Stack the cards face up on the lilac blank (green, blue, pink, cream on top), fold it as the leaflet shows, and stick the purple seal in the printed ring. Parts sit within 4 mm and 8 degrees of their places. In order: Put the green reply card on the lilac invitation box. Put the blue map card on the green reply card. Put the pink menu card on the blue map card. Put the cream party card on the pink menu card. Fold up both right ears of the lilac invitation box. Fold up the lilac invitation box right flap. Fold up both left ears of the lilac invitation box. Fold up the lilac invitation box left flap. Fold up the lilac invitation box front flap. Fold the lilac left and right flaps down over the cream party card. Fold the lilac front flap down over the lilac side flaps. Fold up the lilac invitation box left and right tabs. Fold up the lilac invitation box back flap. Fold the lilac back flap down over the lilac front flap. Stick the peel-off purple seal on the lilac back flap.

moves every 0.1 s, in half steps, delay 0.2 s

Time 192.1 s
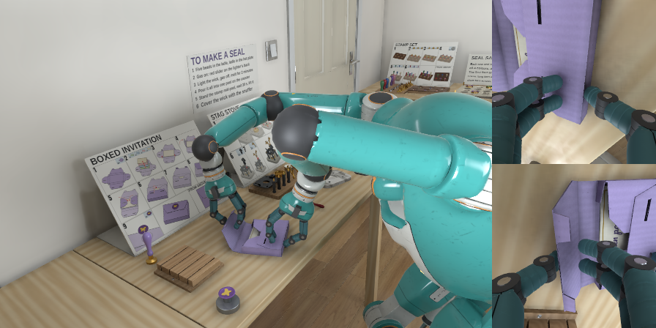C521 R483640490524597495594475478011t500484645i512512646m488512646e515572549 L514645472460591509589541479022t500519645i512480646m488481646e519550407

Rt500503500
hold
hold
Rt500501499i500496500m500495500
hold
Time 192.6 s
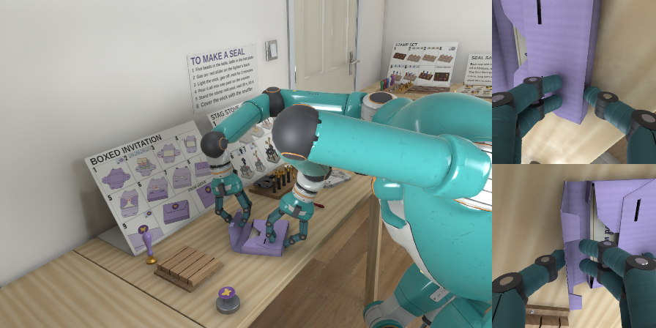C521 R485639490520598495595480478011t500485646i512513646m488513646e517570552 L514645472460591509589541479022t500519645i512480646m488481646e519550407

Ri500495500m500495500
Ri500495500m500495500
Rt500501500i500495500m500495500
Ri500500499m500499500
Rt500505499i500499499m500499499
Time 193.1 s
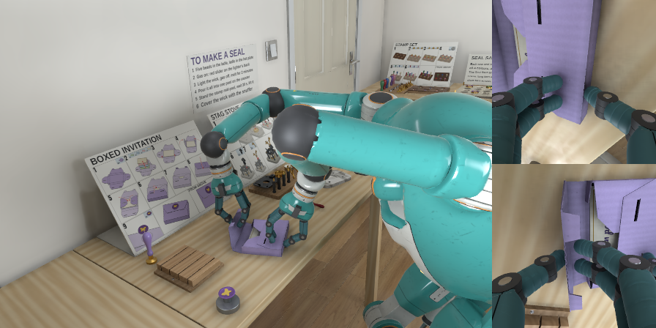C521 R485639490520598495595479478005t500485645i512507647m488507647e517570552 L514645472460591509589541479022t500519645i512480646m488481646e519550407

Rt500509496i500496497m500496497
Rt500513494i500492497m500493496
hold
Rm500493497
hold
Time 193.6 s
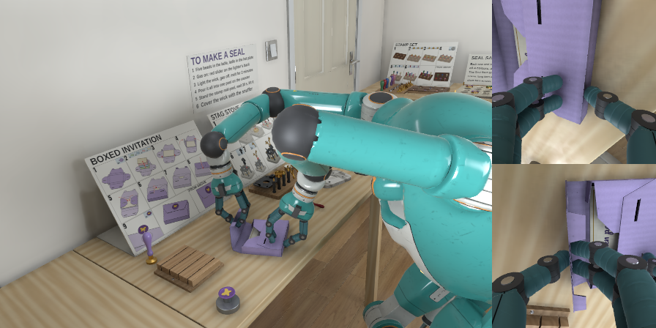C521 R485639490520598495595479478000t500489644i512504645m488504645e517570552 L514645472460591509589541479022t500519645i512480646m488481646e519550407

hold
R506500497502500510500t500512495i500493497m500492497
R514502496506500519500m500492496
R519504494507500522500t500513494i500492496m500491496
R521506495505500521500
R523510494506500523500e509484514
R526512493507500526500e505486507
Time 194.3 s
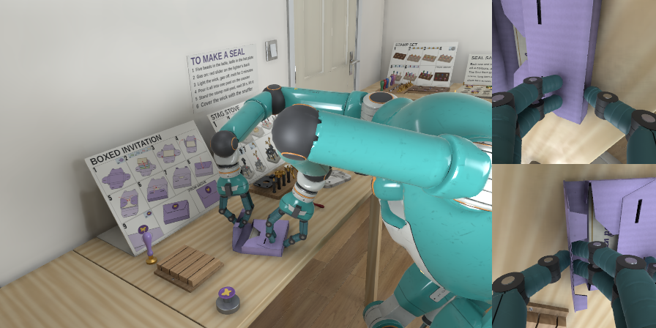C521 R487640489509600499597491477000t500490644i512503645m488503645e518568554 L514645472460591509589541479022t500519645i512480646m488481646e519550407

R519510494507500522500e503490504
R508504497503500515500e502492501
R503496499
R503490499499500497500
R504486497499500493500
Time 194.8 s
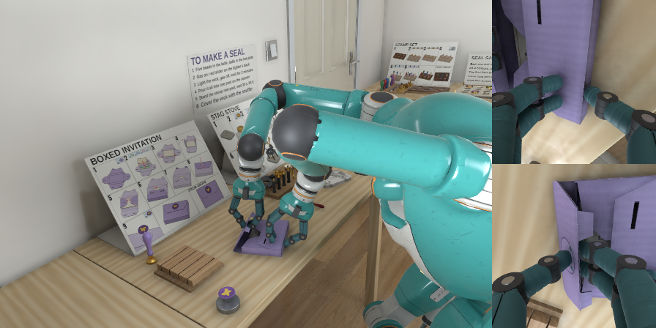C521 R492641488488599503597513478000t500490644i512504645m488504646e519564555 L514645472460591509589541479022t500519645i512480646m488481646e519550407

R505486498497500492500
R508488497497500492500
R508490497497500492500
R508492497499500493500
R510492498499500493500t500512495i500490495m500489494
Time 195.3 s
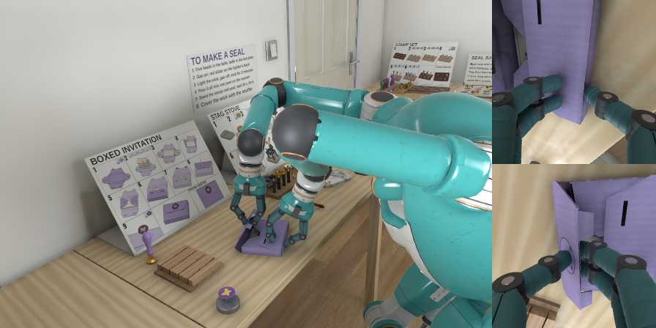C521 R493638488492600502597508477000t500490644i512504645m488504646e520563556 L514645472460591509589541479022t500519645i512480646m488481646e519550407

hold
R501498498t500509496i500493496m500492496
R496496500t500503499i500497499m500497499
R490494502t500499500i500501500m500501500
R485488503t500498500i500502500m500502500
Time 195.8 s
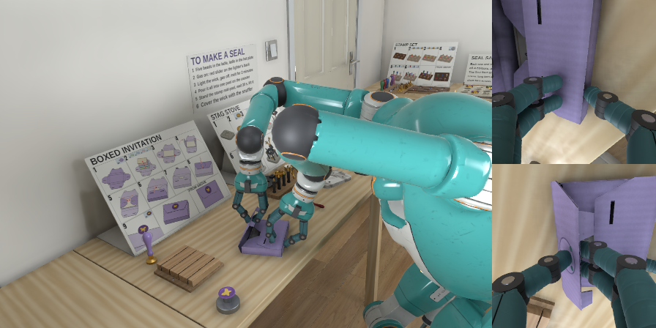C521 R495637487496600502597504477000t500490644i512504645m488504646e520563556 L514645472460591509589541479022t500519645i512480646m488481646e519550407

R479480505t500497500i500503500m500503500
R476472508t500496500i500504500m500504500
R474466507t500496500i500507500m500508500
R477462506498500495500t500488501i500515501m500516501
R478462504497500489500t500485501i500518501m500518501
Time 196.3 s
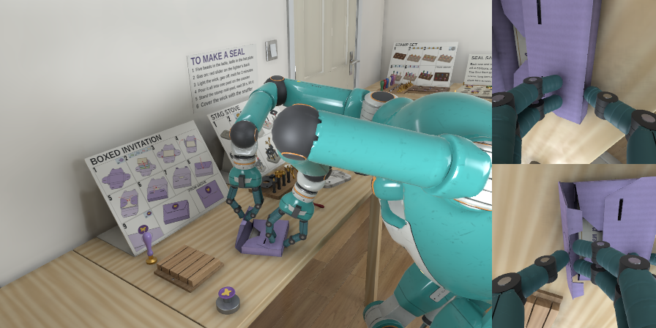C521 R491632488496600501597504477005t500485644i512507645m488507646e520561556 L514645472460591509589541479022t500519645i512480646m488481646e519550407

R469478506496500482500t500490501
R459492510494500477500i500508500m500508500
R451502512493500471500t500499500
R448504513493500467500e478520457
R448506513494500468500e475520444
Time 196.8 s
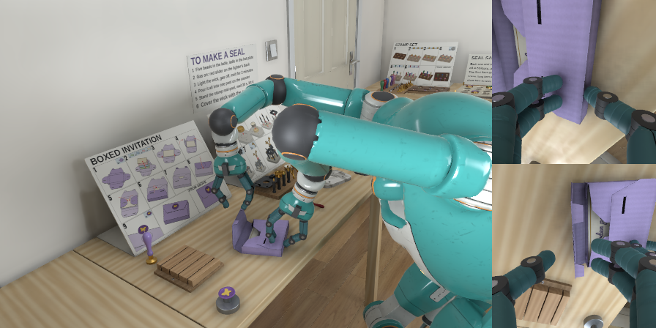C521 R482624490512599497597488477039t500471646i512527646m488527647e518562551 L514645472460591509589541479022t500519645i512480646m488480646e519550407

R451510512494500472500
R463536510493500478500
R476562508497500485500
R486564506
R495552502
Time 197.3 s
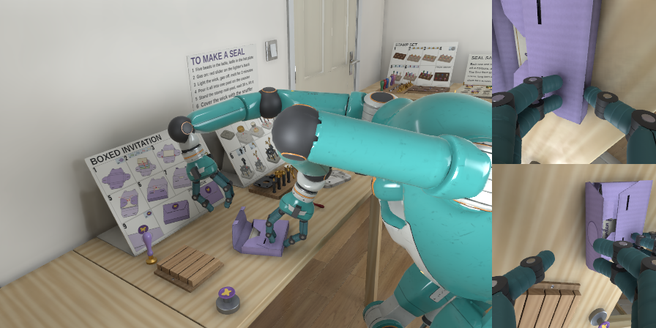C521 R472630493538592491590461479040t500471646i512528646m488528647e511572537 L514645472460591509589541479022t500519645i512480646m488480646e519550407

R497530501
hold
hold
hold
R520510497497500489500
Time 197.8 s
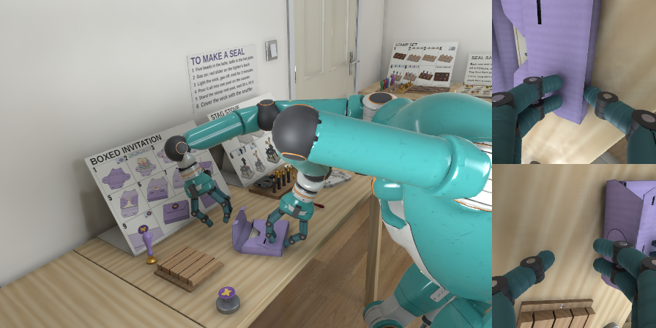C521 R470639493539592492589460479040t500471646i512528646m488528647e511576535 L514645472460591509589541479022t500519645i512480646m488480646e519550407

R539518491494500481500
R547520489494500477500e501518503
R544516489493500474500e500518496
R542516488493500474500
R539512491494500477500
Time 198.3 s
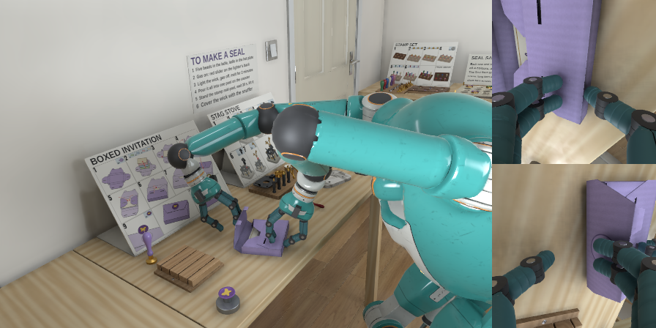C521 R479641491552585488583447481040t500471646i512528646m488528647e511579536 L514645472460591509589541479022t500519645i512480646m488480646e519550407

R535508494497500485500
R531506494499500493500
R526502493501502503500
R524498492502500510500m500501500
R522496493503500515500
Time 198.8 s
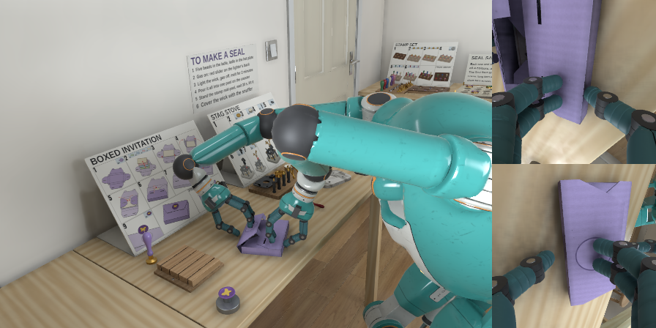C521 R489644489563576486574436482039t500471646i512528646m488527647e512583538 L514645472460591509589541479022t500519645i512480646m488480646e519550407

R521498495505500521500e510472537
R516500495504500522500m500501500e510470532
R514502496503500520500
R508502497503500511500
R503502499
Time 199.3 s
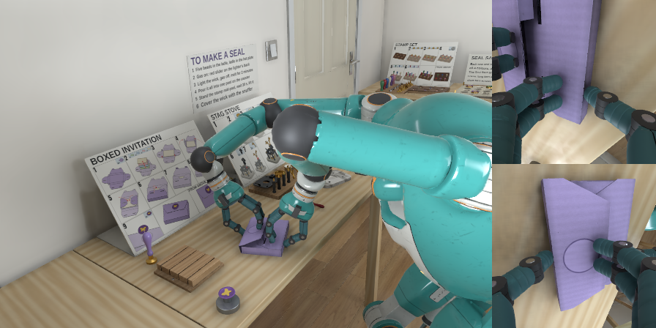C521 R494643487548587489585450480041t500470646i512528646m488528646e515577547 L514645472460591509589541479022t500519645i512480646m488480646e519550407

Rt500502500i500501501
hold
hold
hold
hold
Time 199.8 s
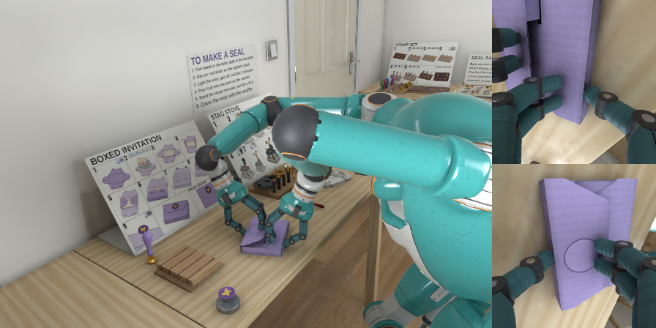C521 R495643487546588490586453480041t500470646i512528647m488528646e515576549 L514645472460591509589541479022t500519645i512480646m488480646e519550407

Rt500502499
Ri500499499
R497502501
Rt500502500
R497504501
R497508501
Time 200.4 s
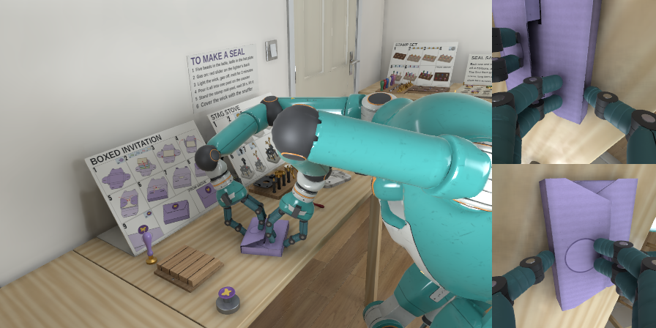C521 R495643487546588490586453480040t500471645i512528646m488528646e515576549 L514645472460591509589541479022t500519645i512480646m488480646e519550407

R500510500m500499500
R500508500
hold
Ri500499501
hold
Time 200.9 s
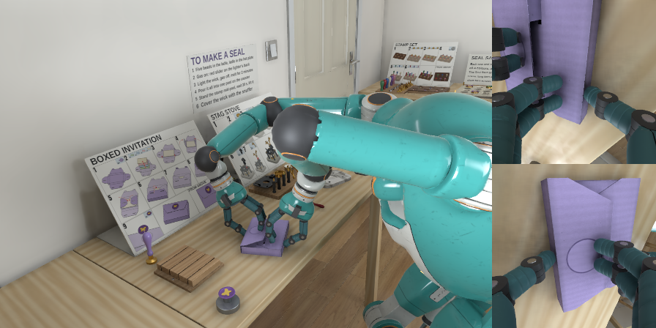C521 R495644487546588490586453480040t500472645i512528646m488529646e515577549 L514645472460591509589541479022t500519645i512480646m488480646e519550407

Rt500500501
R500504500t500499500
R500502500
R499500502
R497498501
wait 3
R497500501i500501500
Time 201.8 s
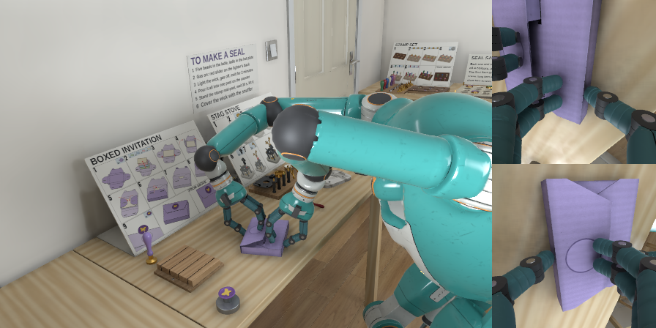C521 R495644487546588490586453480040t500471645i512527647m488528646e515576549 L514645472460591509589541479022t500519645i512480646m488480646e519550407

R496500500
hold
R497502501
R499506502
R500508500
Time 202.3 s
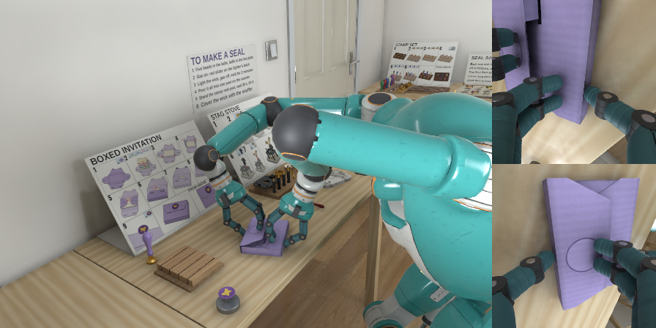C521 R494643487546588490586453480040t500471645i512528647m488528646e515576548 L514645472460591509589541479022t500519645i512480646m488480646e519550407

R500508500
hold
R497504501
hold
Ri500499499
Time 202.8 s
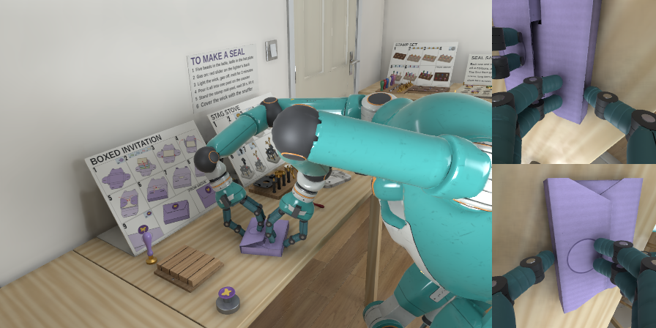C521 R494645488546588490586453480040t500471645i512528647m488528647e515577548 L514645472460591509589541479022t500519645i512480646m488480646e519550407

R500502500
hold
R503502499501500503500
R504502500500500504500m500501500
R503500499500500504500
R503500499502500505500
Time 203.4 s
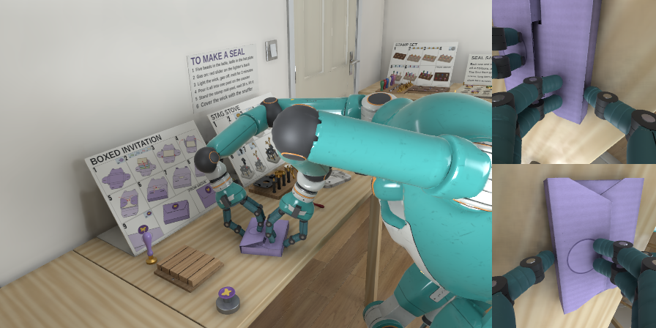C521 R495645487545589490586454480040t500471645i512527646m488528646e515577549 L514645472460591509589541479022t500519645i512480646m488480646e519550407

R503502499503500508500i500501501
R503504499502500510500
R503506499503500511500t500501500
R503506499503500511500
hold
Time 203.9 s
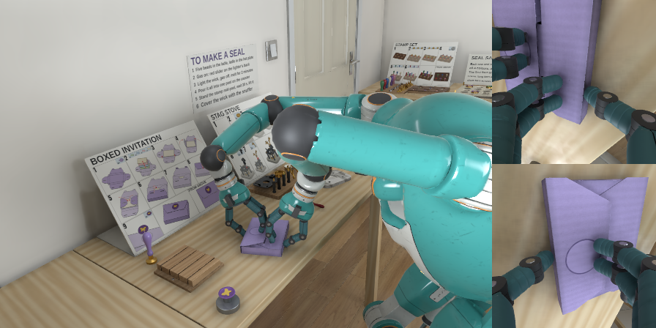C521 R495645487539592491589460479041t500470645i512528647m488528646e516576551 L514645472460591509589541479022t500519645i512480646m488480646e519550407

hold
Rt500502500
R500506500499500502500
hold
hold
R496504500t500497500i500504501m500504500 L502512496
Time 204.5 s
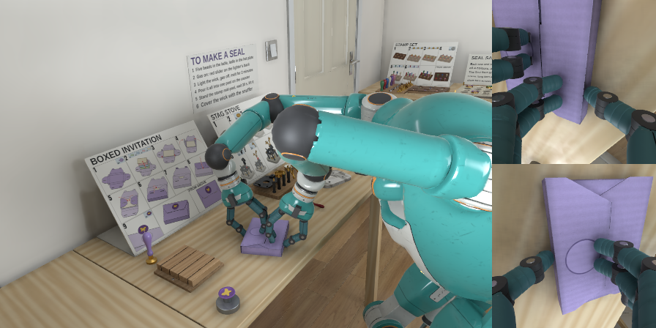C521 R496645487534594492591465479041t500471646i512528646m488528646e517575552 L514645472460591509589541479022t500519645i512480646m488480646e519550407

R493500501t500494500i500507501m500505500 L506510497t500498499i500502500m500502500
R492494503i500507501 L508504497t500504500i500498500m500498500
R490486502i500504500 L511494497t500508501i500496500m500496500
R487474502t500499500i500500499 L514480496i500496500m500496500
R486464504e500476496 L514464496e511468492
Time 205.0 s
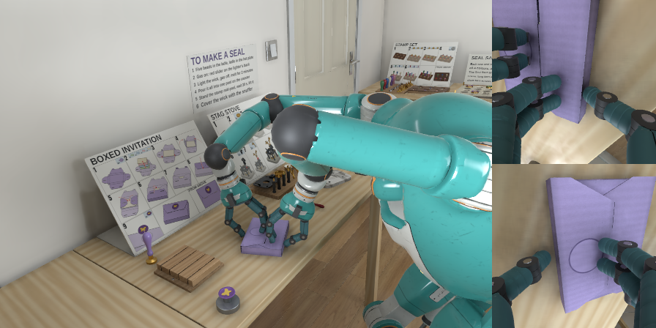C521 R495645487534594492591465479050t500466646i512534647m488532646e517574552 L515645472461591509589540479023t500519644i512478646m488479646e519550407

R493454505 L510454498e512464490
R503446508 L504448500e514462487
R513446523503500504500 L498442495e517456477
R521448541503500506500 L492438489499500497500
R533456558503500508500 L481450472499500493500
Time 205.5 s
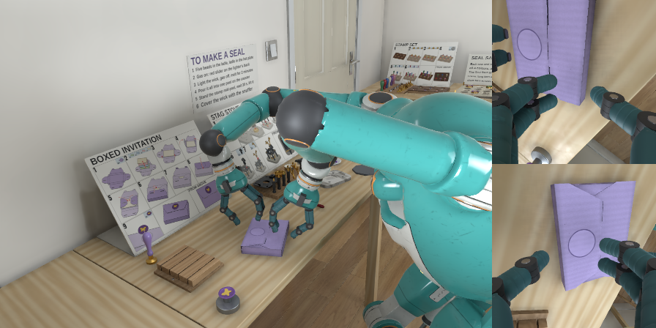C521 R493634489534594492591465479051t500465646i512534646m488533646e517568552 L517636471462592509589539479034t500526646i512475646m488475646e522543405

R538462570502500510500 L469468456498500490500
R540466578502500513500 L458484439497500489500
R542466579503500511500 L452492429496500486500
R542466579503500511500 L450494428496500486500
R544464580503500511500e581470561 L453494430496500486500e514510435
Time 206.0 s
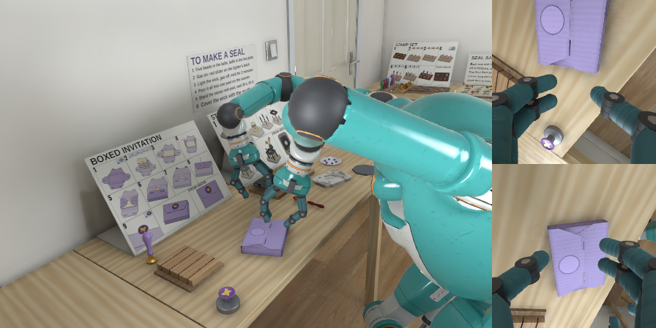C521 R501622505524597494594475478051t500465646i512534646m488533646e529560569 L511624461467594508592533478034t500526646i512475646m488475646e525537389

R542466579503500511500 L464496445497500489500e514504453
R539468572503500511500 L473498461497500492500
R530474559504500509500 L484500478
R522482543503500506500
R511492522
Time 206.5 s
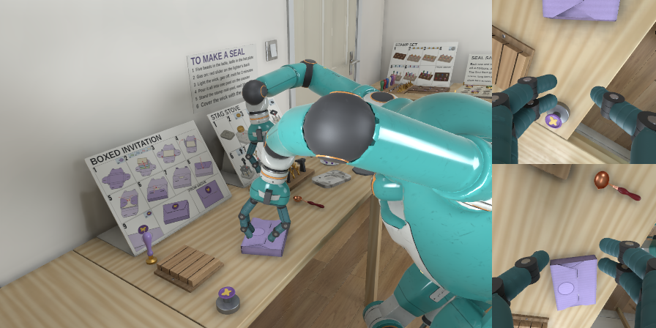C521 R512613526513599497596487477051t500465646i512534646m488533646e552554586 L501623445478597505595522477034t500526646i512475646m488475646e529539374

R503498506
hold
hold
Lt500503501i500498501m500498501
Lt500515504i500486504m500486504
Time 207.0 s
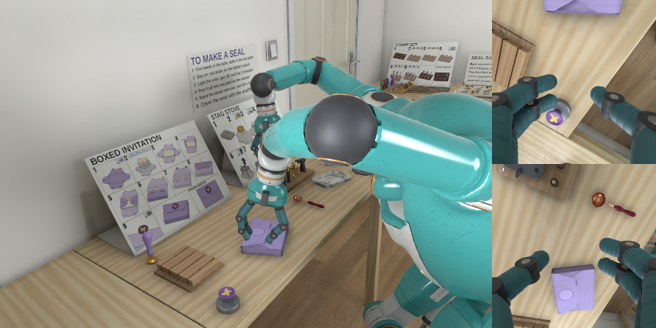C521 R515611532510599498597490477051t500465646i512534646m488533646e558553589 L500623444479598505595522477034t500526646i512475646m488475646e529539373

Lt500531504i500471504m500471504
Lt500537501i500459500m500459500
Lt500531497i500469497m500469497
Lt500518496i500479495m500479495
Lt500512496m500490497
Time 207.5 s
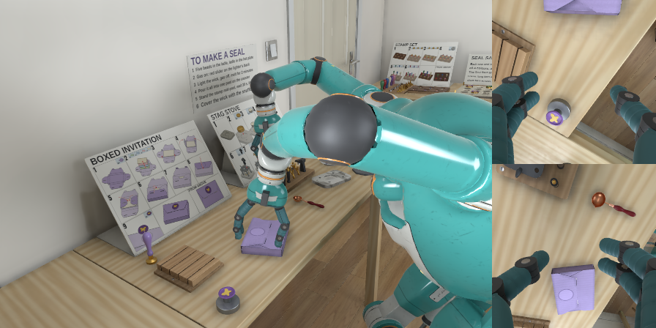C521 R515611532510599498597490477051t500465646i512534646m488533646e558553589 L500623444479598505595522477091t500555650i512447651m488447651e529539373

hold
Lt500503499i500498500
L492502489499500497500t500491500i500509500m500509500
L477506470499500493500t500487500i500513500m500512500
L463512446497500489500t500489500i500511500m500511500
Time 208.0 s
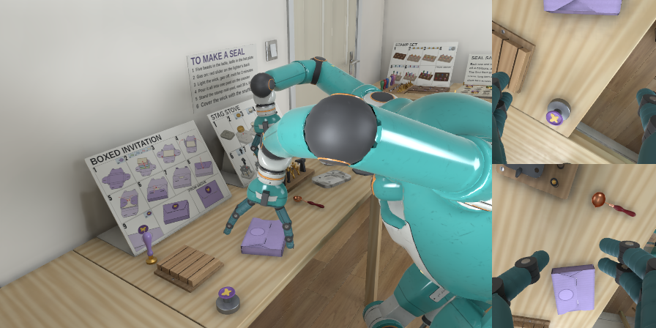C521 R515611532510599498597490477051t500465646i512534646m488533646e558553589 L500623444479598505595522477126t500575645i512426647m488426647e529540372

L453516430496502486500t500492499i500511499m500511499
L447518425497502485500t500493500i500511500m500511500
L443518420497500485500t500494500i500512500m500511500e505522473
L447518425496500486500t500494500i500512499m500512499
L454514433496500486500t500493500i500512495m500512496
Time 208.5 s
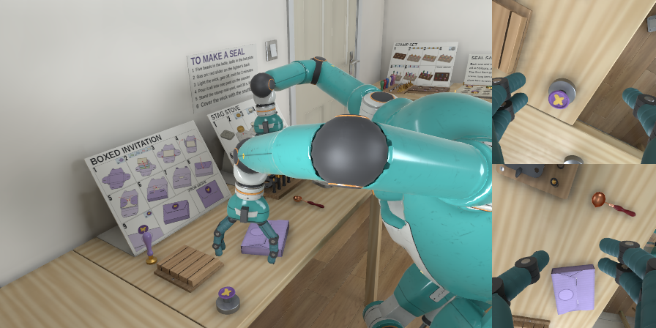C521 R515611532510599498597490477051t500465646i512534646m488533646e558553589 L490626429489599503596511476098t500559646i512445647m488444647e530545365

L465516450497500489500t500492500i500512489m500512490
L477518467t500491499i500506493m500508491
L489516483499500497500t500491496i500504493m500504493
L497508494498500499500t500491492i500503494m500503494
L500502500t500491489
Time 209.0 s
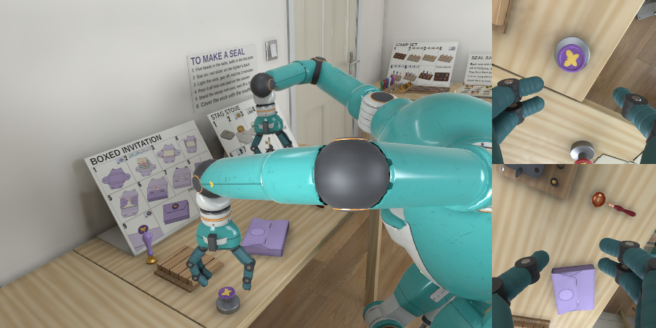C521 R515611532510599498597490477051t500465646i512534646m488533646e558553589 L479631414500600500597500476068t500548646i512463638m488463638e529551362

Lt500495493
Lt500497495i500503498m500503498
Lt500498496
Lt500497496i500502499
Lt500497499i500500499m500500499
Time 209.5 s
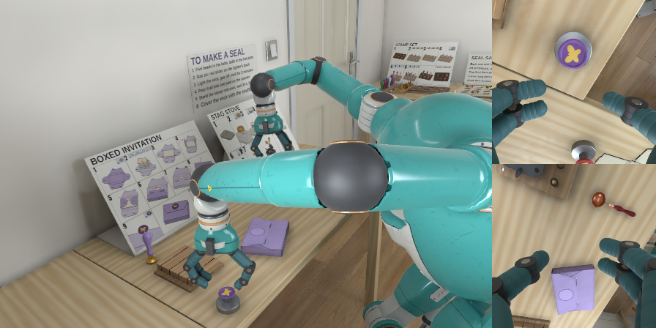C521 R515611532510599498597490477051t500465646i512534646m488533646e558553589 L479632413500600500597500476052t500536634i512467632m488467632e529552362

Lt500498501i500502499m500502499
Lt500499500i500500499m500500499
Li500501500m500501500
Lt500499498i500499500m500499500
hold
Lt500500499
hold
L501508507501500503500
L504522518502500505500
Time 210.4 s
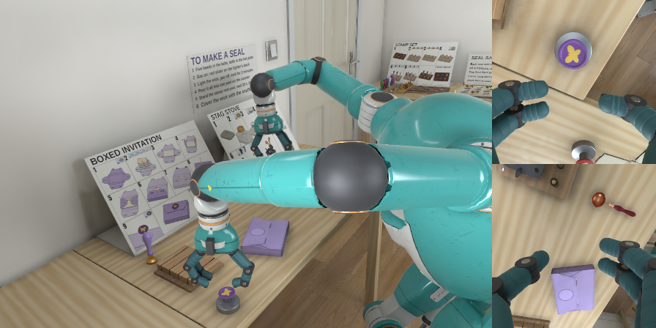C521 R515611532510599498597490477051t500465646i512534646m488533646e558553589 L479632413500600500597500476046t500532630i512469630m488469630e529552362

L508534527503500508500
L506538531503500508500
L505534525503500506500e491506513
L503528515e494506508
L501522507501500503500
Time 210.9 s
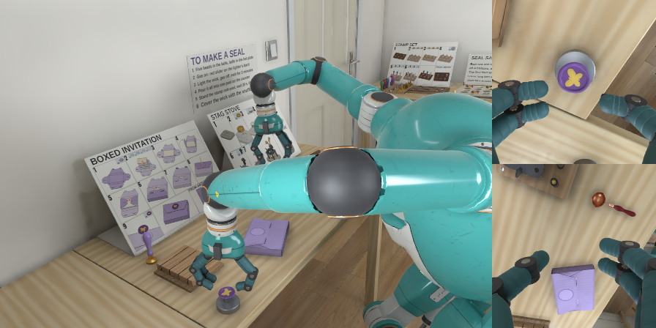C521 R515611532510599498597490477051t500465646i512534646m488533646e558553589 L480639419495600501597505476046t500532630i512469630m488469630e528554363

L499522502
L500516500
hold
hold
Lt500494500i500504500m500504500
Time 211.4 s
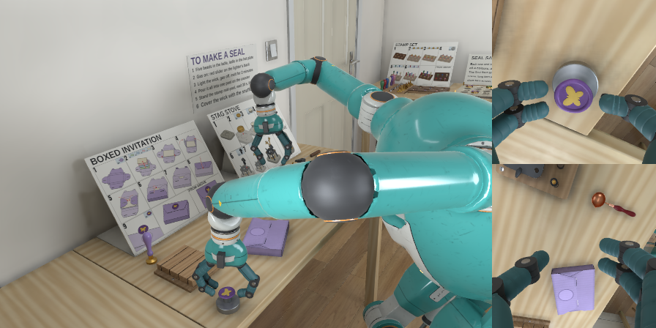C521 R515611532510599498597489477051t500465646i512534646m488533646e558553589 L480645420493600502597507476046t500532630i512469630m488469630e526556365

Lt500488500i500511500m500512500
Li500511500m500512500
Lt500499499i500500501m500500499
Lt500500498i500498499m500497499
Lm500498499
Lt500497499i500502499m500501500
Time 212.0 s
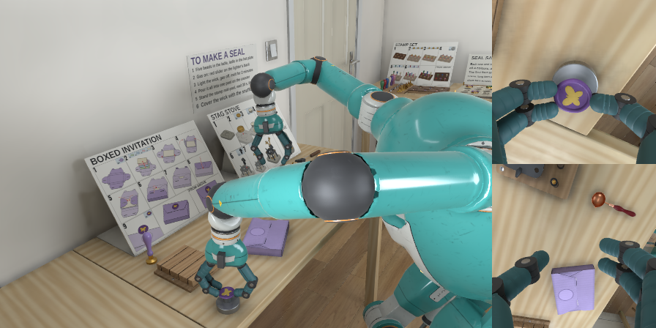C521 R515611532510599498597490477051t500465646i512534646m488533646e558553589 L480644420493600502597507476030t500524630i512477631m488477631e526556365

Lm500502500
hold
Lm500502500
hold
Li500502500
Lt500497500
hold
hold
Lt500497499
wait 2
L498498499
L498494499
L500488500i500503499m500502500
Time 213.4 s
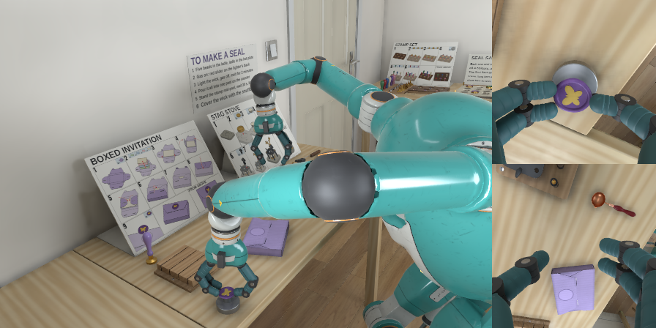C521 R515611532510599498597490477051t500465646i512534646m488533646e558553589 L480644420493600502597507476029t500523629i512476630m488477630e526556365

L502482501
L504470509
L508462520t500497499m500502499
L513472539500498500500
L518488559500494500500e487486538
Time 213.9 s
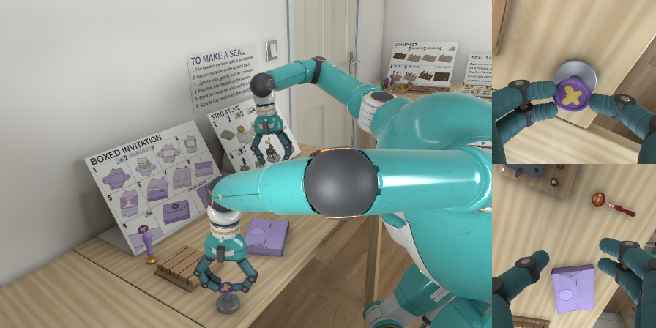C521 R515611532510599498597490477051t500465646i512534646m488533646e558553589 L480640421493600502597507476029t500523629i512476630m488477631e527554364

L525496577500492500500e481486553
L529498590500492500500e477492565
L531496596500492500500e479492570
L533500596500492500500e480496576
L531498596500492500500e485496576
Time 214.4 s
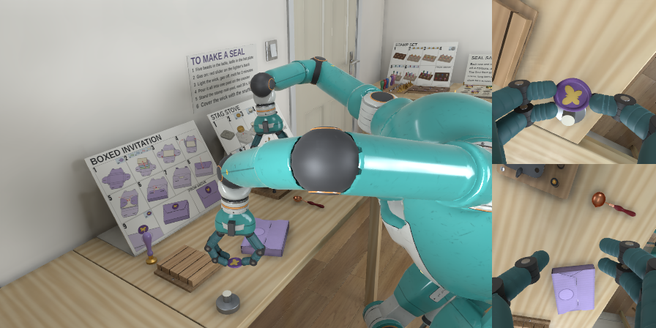C521 R515610532510599498597490477051t500465646i512534646m488533646e558553589 L486636438493600502598507481029t500523629i512476630m488477630e523550375

L531498596500492500500e488498578
L530498593502492501500e491502577
L530498588502492501500e496502577
L523500569500494500500e500502561
L517500550501496498500e500506543
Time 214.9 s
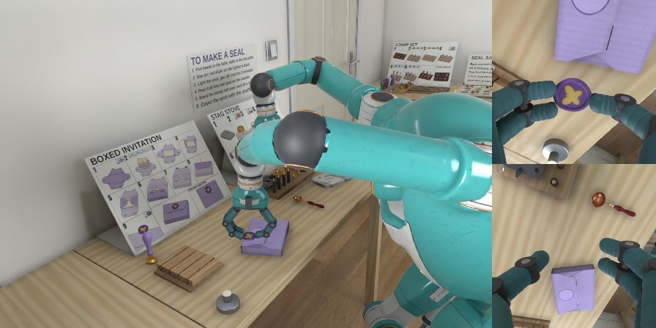C521 R515611532510599498597490477051t500465646i512534646m488533646e558553589 L494635464493600501599507489029t500523629i512476630m488477630e519550397

L508498527e501500523
Le501498507
hold
hold
hold
